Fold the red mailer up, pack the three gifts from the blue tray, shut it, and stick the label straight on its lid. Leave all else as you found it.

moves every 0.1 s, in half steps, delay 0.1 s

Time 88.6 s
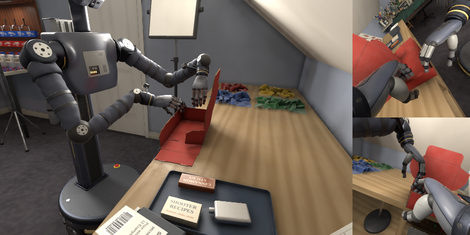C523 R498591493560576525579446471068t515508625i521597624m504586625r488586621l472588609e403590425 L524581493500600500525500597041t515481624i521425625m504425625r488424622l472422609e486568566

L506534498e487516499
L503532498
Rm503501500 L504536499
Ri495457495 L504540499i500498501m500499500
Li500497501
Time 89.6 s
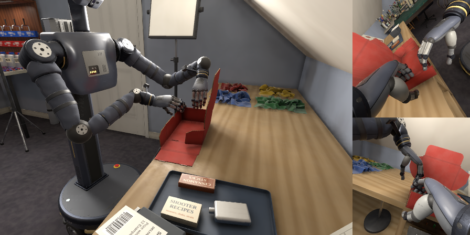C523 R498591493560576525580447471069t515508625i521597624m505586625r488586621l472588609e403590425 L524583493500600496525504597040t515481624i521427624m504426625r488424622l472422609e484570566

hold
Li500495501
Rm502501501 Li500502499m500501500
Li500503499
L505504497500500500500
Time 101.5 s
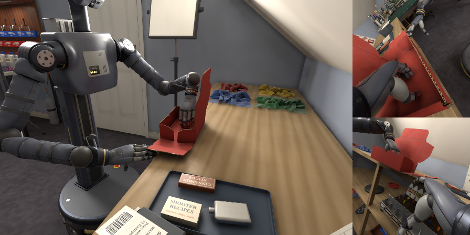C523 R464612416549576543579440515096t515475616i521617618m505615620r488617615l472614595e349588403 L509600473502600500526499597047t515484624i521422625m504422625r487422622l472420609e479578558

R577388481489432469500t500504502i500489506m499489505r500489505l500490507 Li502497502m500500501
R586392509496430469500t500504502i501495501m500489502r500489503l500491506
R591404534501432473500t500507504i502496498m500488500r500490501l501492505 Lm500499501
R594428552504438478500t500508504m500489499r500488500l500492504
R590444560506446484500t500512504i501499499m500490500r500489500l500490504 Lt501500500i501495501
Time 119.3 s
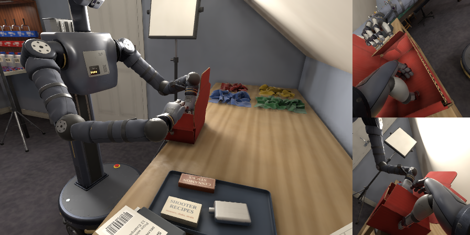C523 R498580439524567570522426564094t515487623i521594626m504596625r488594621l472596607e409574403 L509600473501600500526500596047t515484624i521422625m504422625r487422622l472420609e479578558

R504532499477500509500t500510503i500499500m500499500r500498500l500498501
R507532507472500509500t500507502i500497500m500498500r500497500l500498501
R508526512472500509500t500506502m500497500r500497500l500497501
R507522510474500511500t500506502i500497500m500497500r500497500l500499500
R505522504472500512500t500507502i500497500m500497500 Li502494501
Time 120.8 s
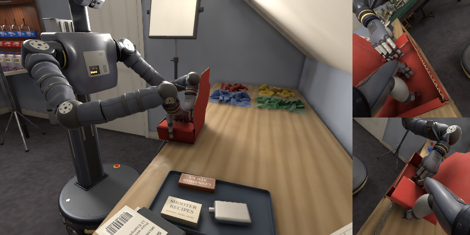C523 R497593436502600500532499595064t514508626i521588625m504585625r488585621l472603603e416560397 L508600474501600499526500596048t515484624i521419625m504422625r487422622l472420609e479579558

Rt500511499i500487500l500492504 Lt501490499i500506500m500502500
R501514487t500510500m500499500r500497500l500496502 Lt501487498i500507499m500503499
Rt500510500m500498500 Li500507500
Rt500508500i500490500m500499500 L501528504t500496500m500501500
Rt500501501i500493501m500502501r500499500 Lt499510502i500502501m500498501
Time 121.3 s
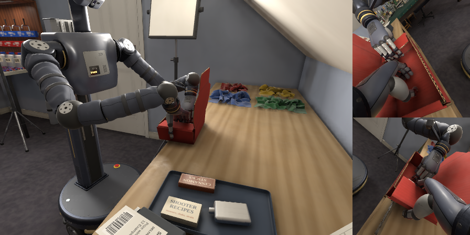C523 R497593436502600500532499595058t515512625i521587625m504582624r488583621l473602603e416560397 L508600473501600499527500596034t516472622i521421625m504425624r487422622l472420609e479579558

Rt499497500i500496501m500503501r500501500 Lt499512502m500497501
Rt500499500i500497500m500501500l500498501 Lt499512501
R500510486502502503500t500503500i500498500m500498500r500499500l500499500 Lt499512501i501502501
R500506483505502504500t500502500i500499500m500499499r500501500l500501499 Lt500511501m500498501
R500500483510502500500t501500500i500501500m500501499r500502500l499502499 Lt500509501i501503501m500497501
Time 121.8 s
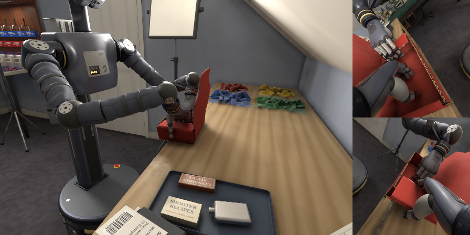C523 R497593436502600502532498595062t515510626i521590625m504583625r488585621l473603603e416560397 L508600473501600500527500596046t515483624i521421625m504423625r487422622l472420609e479579558

R499492481522502497500t500498500i500501500m500504499r500503500l499502499
R498480479545502488500t500494500i500505500m500509500r500508500l499504497
R499470481560500481500t500481498i499514500m500517501r500514500l499511492 Li501503501
R500470486557500480500t500474495i499514500m500517501r500516500l499513489 Lt500502500
R500476490549500483500t500476493i499506500m500513501r500510500l499509493
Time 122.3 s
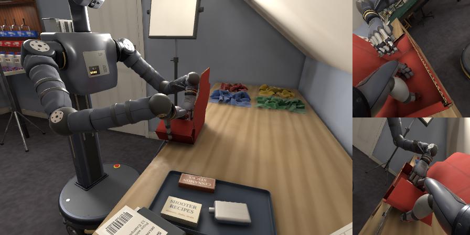C523 R496587433514591538530460586096t515491624i521604625m504600625r488600622l472613596e409567396 L508600473501600500527500596051t515489625i521422625m504422625r487422622l472420609e479579557

R501480494546500486500t500491497i500502499m500506500r500507500l500502499 L500530510t500498500
R501482494549500483500t500501500l500497502 L500530507t500497500
R501478497560500481500t500506502l500495504 L500530507t500496499m499499500
R502480499557500480500t500506502l500495504 Li500503500
R504490502534500489500t500505501l500495504 Lt500496499
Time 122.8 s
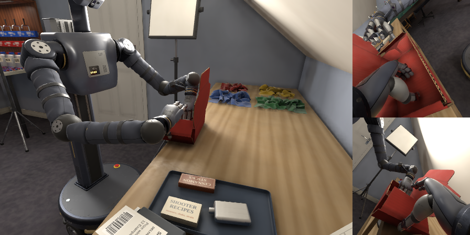C523 R496579433526560575520420557096t515483621i521602625m504606625r488607622l472611598e408575403 L508600473501600499526500596048t515485624i521422626m504421625r487422622l472420609e479579558

R504498502512500497500l499496503 Lt500499500
Rl500496503
Rl500497502 Lm500500501
Rt501502501
hold
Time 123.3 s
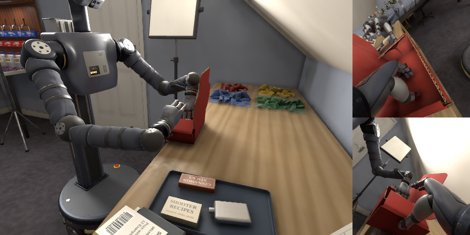C523 R496578434527556578518417553096t515486622i521602625m504606625r488607622l472605602e408576404 L508600473501600499527500596047t515484624i521422625m503421625r487422622l472420609e479579558

R504502502 Lt500500501m501500501
R505502504
Rt501501501
Lt499501500m501501500
hold
Rt500502501i500499500m500498500r500497500l500499501
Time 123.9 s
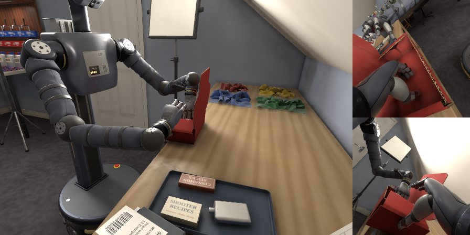C523 R496578434527556578518417553096t516485622i521602625m504606625r488607622l472605602e408576404 L508600473501600500526500596047t515484625i521422625m504422625r487422622l472420609e479579558

R504506502t500501500i500491500m500489500r500489500l500493504
R504512502i500491500m500488500r500488500l500492504
R505514504i500493499m500488500r500489500l500491504
R505514504i500492499m500488500r500488500l500492504
R504512502i500490500m500488500r500488500l500492503 Lt499501500
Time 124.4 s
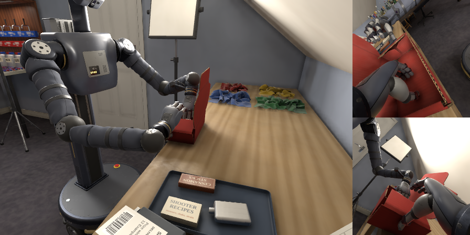C523 R496580434527556578519417553092t515485622i521591626m504592625r488593622l472595607e408576405 L508600473501600500526500596047t515484624i521422625m504422625r487422622l472420609e479579558

R506512501t500507503i500501500m500497500r500495500l500492502 Lm500501501
R504510499t500512504i500502500m500503500l500496501
R503508501498500501500 Lt499502500
R504508502t500511503i500497500m500501500r500499500l500499500 Lm499501500
R504508502m500498500r500498500
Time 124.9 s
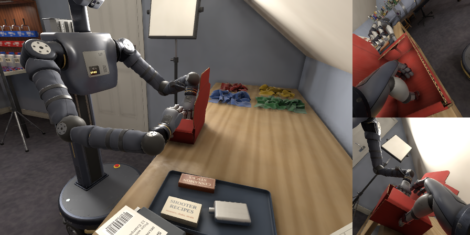C523 R496582434527557578519418553080t515494625i521588626m504588625r488586622l472588609e408576405 L508600473501600500527500596047t515484624i521423625m504422625r487422622l472420609e479579558

Rm500498500
R504506502498500501500t500504501l500499500
R506506501i500499500m500499500r500499500
Rt500503500
Rt500503500 Lm500500501
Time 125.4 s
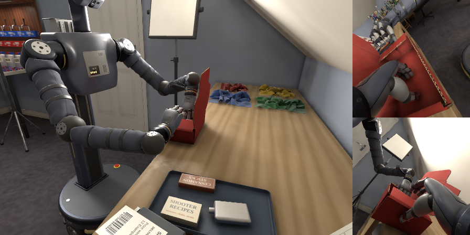C523 R496583434527558577519418554072t515498626i521585626m504586625r488584622l473585609e408576405 L508600473501600500527500596046t515484624i521423625m504423625r487422622l472420609e479579558

Ri500499500m500499500r500499500l500499500
Rt500504500i500498500r500498500
Rm500498500l500498500
Rr500498500 Lt500501500
Rt500505501i500498500m500498500l500498500 Lm500499500
Rm500498500r500498500
hold
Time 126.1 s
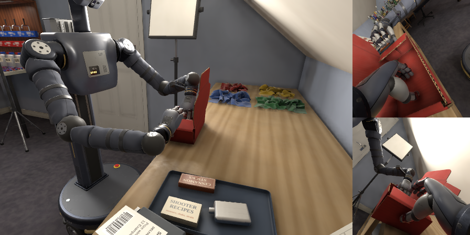C523 R496583435527557577519418554069t515499625i520582626m504584625r488581622l473582609e408576405 L508600473501600500527500596047t515484624i521423625m504423625r487422622l472420609e479579558

Rt500505500l500499500 Li500502501
hold
Rt500505500i500499500
Rt500506500m500499499r500499500l500499500 Li501502501
Ri500498499m500498499r500498500
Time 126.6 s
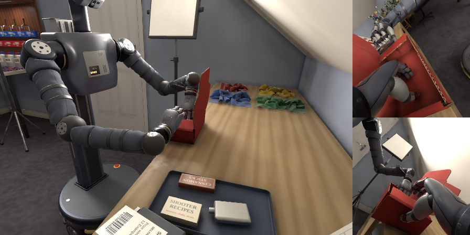C523 R496583435527557577519418554066t515500625i520581626m504582625r488579622l473581609e408576405 L508600473501600499527500596047t515484624i521422626m504422625r487422622l472420609e479579558

Rt500506500m500498500l500498500
Rt500506500i500498500m500498500r499498500
Rt500506500r499498500l500498500 Lt500499500
Rt500507500i500498500m500498500r500497500l500498500 Li500502500
Rt500507500i501497500m500498500l500497500
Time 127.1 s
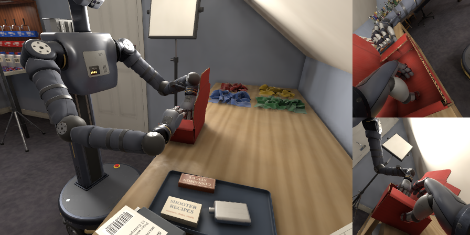C523 R496583435527557577519418554061t515503625i520578625m504579625r487576622l473578609e408576405 L508600473501600499527500596047t515485624i521422626m504422625r487422622l472420609e479579558

Rt500507500m500497500r500497500
Rt500507500i500497500m500497500r500497500l499497500
Rt500507500i500497500m500497500r500497500l499497500
Rt500508500i500497500m500497500r500497500l500497500
Rt500508500i500497500m500497500r500497500l500497500
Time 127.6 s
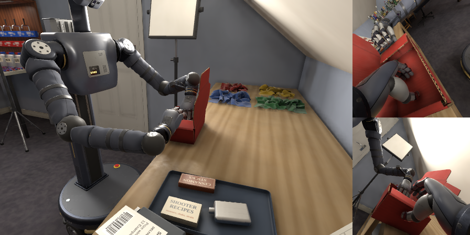C523 R496583435527557577519418554053t515507625i521574625m504575625r488572622l472574609e408576405 L508600473501600500527500596047t515484624i521422625m504422625r487422622l472420609e479579558

Ri500507500m500505501r500509500l500509500 Lm501501500
Rt500507499
Rt500508499m500506500
hold
Rt500507500
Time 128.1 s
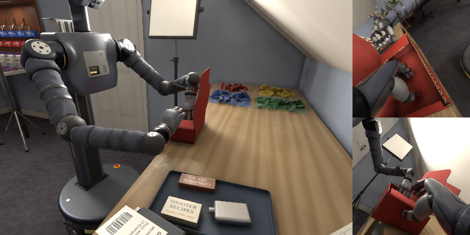C523 R496583435527557577519418554054t515512624i521580625m504580625r488580622l472583609e408576405 L508600473501600500527500596047t515484624i521422625m505423625r487422622l472420609e479579558

hold
R505502507486500505500t500506500e497490485 Lt501499500m499500500
R509504516461500514500
R511508519448500519500t500505500
R511514519448500519500 Lt501498500
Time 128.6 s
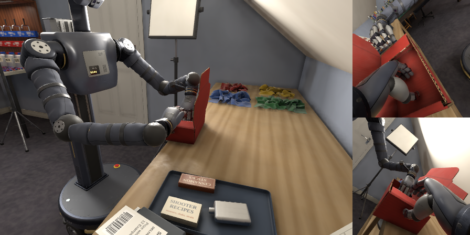C523 R497585437522576562525434571051t515515624i521580625m504581625r488581622l472583609e408572401 L508600473501600500527500596047t515484624i521422625m504423625r487422622l472420609e479578558

R509522516452500518500t500503500
R509526516454500517500t500501500
R509526513457500515500 Li500503501
R507524510461500514500t500499500 Lm500499501
R503522501466500514500
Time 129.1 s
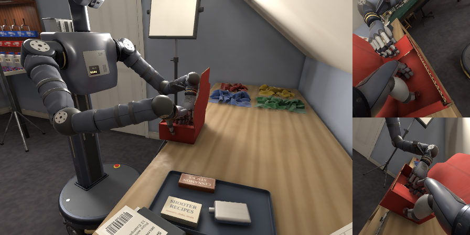C523 R498591439509596525532473591049t515516624i521580625m504581625r488581622l472583609e413565398 L508600473501600500527500596046t515484624i521422626m504422625r487422622l472420609e479578558

R502520492467500513500t500499500
R499518484471500510500t500498500 Li501503500
R496516481474500508500m500499500 Lm501500500
R496514481483500507500t500498500i500499500 Lt500500501
R499508488491500504500 Li500504500
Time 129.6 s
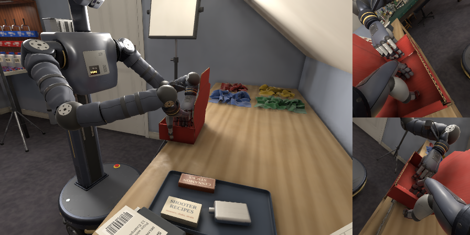C523 R496595434500600501533499594053t515514624i521582625m504582625r488581622l472583609e416560397 L508600473501600500526500596046t516483625i521422625m504422625r487422622l472420609e479578558

Rm500498500 Lt499501500i500504500
Ri500498500m500497500
hold
Rt502515500i500501500m500501500 Lt499501500i500504500m500499500
Rt502521501i500496500m500496500
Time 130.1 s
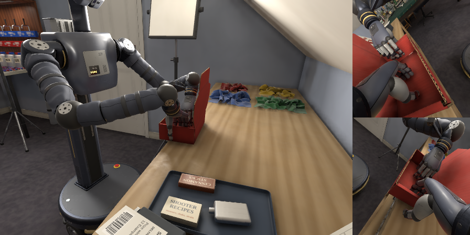C523 R496595434500600499533500594047t516521625i521582625m504582625r487581622l472583609e416560397 L508600473501600500526500596046t516483624i521422625m504423625r487422622l472420609e479578558

Rt502521501i500489501m500488501 Lt499502500
Rt502514500
Rt501507499m500490500 Lt499502500m499499500
hold
Rt500502499 Li500505501
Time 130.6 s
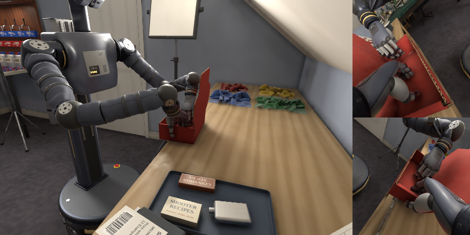C523 R496595434500600500533500594021t517538624i521574627m504575627r488581622l472583609e416560397 L508600473501600500527500596047t515484624i521422626m504422625r487422622l472420609e479578558

Rt500504498 Lm500499501
Rt500508497
Rt500511495 Lt499502500m500501500
Rt500513494 Li501504500
Rt499515493 Lt499501500m501501500
Rt499516493
Rt500508497i500485497m500491497r500491500l500492500
